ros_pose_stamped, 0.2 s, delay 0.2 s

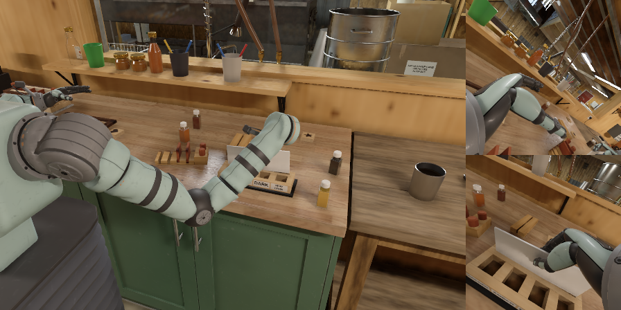R 481 -476 997, 6 41 -91, 100 -3 5, 0, tips 13 32 104, 18 43 106, 4 43 105. L 490 159 1127, 10 -99 5, -99 -10 -1, 81, tips 13 10 103, 18 -89 104, 3 -89 105. Base. Camera -340 -650 1494, 82 25 -51, 29 -96 0
right_pose: {position: {x: 0.4809, y: -0.4755, z: 0.9967}, orientation: {x: -0.696, y: -0.686, z: -0.168, w: 0.128}}
right_gripper: {position: 0.0000}
right_thumb: {thumb_x: 0.0133, thumb_y: 0.0316, thumb_z: 0.1043}
right_index: {index_x: 0.0180, index_y: 0.0434, index_z: 0.1059}
right_middle: {middle_x: 0.0042, middle_y: 0.0432, middle_z: 0.1050}
left_pose: {position: {x: 0.4896, y: 0.1595, z: 1.1267}, orientation: {x: 0.511, y: -0.464, z: 0.539, w: 0.482}}
left_gripper: {position: 0.0806}
left_thumb: {thumb_x: 0.0127, thumb_y: 0.0103, thumb_z: 0.1033}
left_index: {index_x: 0.0178, index_y: -0.0890, index_z: 0.1043}
left_middle: {middle_x: 0.0034, middle_y: -0.0895, middle_z: 0.1053}
base: {forward: 0.0000, left: 0.0000, turn_left: 0.000}

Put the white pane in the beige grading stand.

right_pose: {position: {x: 0.4788, y: -0.4775, z: 0.9867}, orientation: {x: -0.692, y: -0.685, z: -0.188, w: 0.131}}
right_thumb: {thumb_x: 0.0145, thumb_y: 0.0450, thumb_z: 0.0995}
right_index: {index_x: 0.0174, index_y: 0.0349, index_z: 0.1028}
right_middle: {middle_x: 0.0042, middle_y: 0.0372, middle_z: 0.1016}
left_pose: {position: {x: 0.4898, y: 0.1594, z: 1.1267}, orientation: {x: 0.511, y: -0.464, z: 0.540, w: 0.482}}
